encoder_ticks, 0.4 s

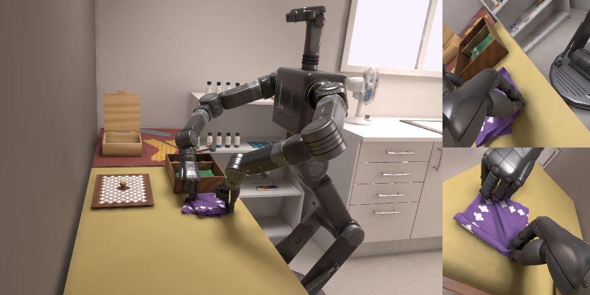R joints 69 11 -97 70 98 -41 -41, 452 87 20, 0 0 -100, 1 100 0, 0, tips 13 38 126, 23 49 125, 5 51 126, -10 43 56, -22 42 51. L joints 72 58 -108 107 106 -37 -64, 330 184 15, 0 0 -100, 7 100 0, 0, tips 13 -42 124, 23 -45 124, 6 -53 125, -10 -40 63, -21 -39 57. Torso joints 349. Base. Camera 704 1311 587, -26 -92 -28, -96 25 7
2835,2173,947,2840,3162,1576,1581,0,13,38,126,23,49,125,5,51,126,-10,43,56,-22,42,51,2863,2711,819,3263,3258,1629,1317,0,13,-42,124,23,-45,124,6,-53,125,-10,-40,63,-21,-39,57,349,0,0,2048

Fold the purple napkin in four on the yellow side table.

2835,2173,947,2841,3161,1576,1581,0,17,61,117,20,38,121,5,43,121,-10,44,56,-21,41,52,2874,2714,831,3260,3278,1594,1294,0,17,-61,117,21,-41,122,5,-44,121,-10,-40,59,-21,-39,53,349,0,0,2048
